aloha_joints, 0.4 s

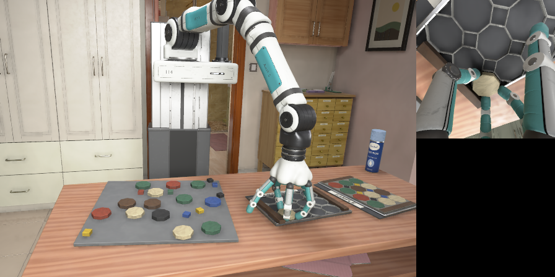R joints -24 73 67 0 39 11, 642 264 24, 0 0 -100, 97 22 0, 43, tips 0 -29 146, 100 -33 140, 18 24 146, -17 24 146, -95 -31 142. Torso joints 861. Base. Camera 1347 -52 412, -96 13 -26, 13 99 4
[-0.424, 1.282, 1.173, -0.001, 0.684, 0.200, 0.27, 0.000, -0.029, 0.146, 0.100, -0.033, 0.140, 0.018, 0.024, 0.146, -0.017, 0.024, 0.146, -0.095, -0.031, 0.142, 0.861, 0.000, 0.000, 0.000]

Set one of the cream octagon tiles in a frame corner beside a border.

[-0.424, 1.283, 1.171, -0.001, 0.685, 0.199, 0.29, 0.000, -0.030, 0.146, 0.099, -0.033, 0.140, 0.019, 0.025, 0.146, -0.018, 0.025, 0.146, -0.096, -0.031, 0.142, 0.861, 0.000, 0.000, 0.000]
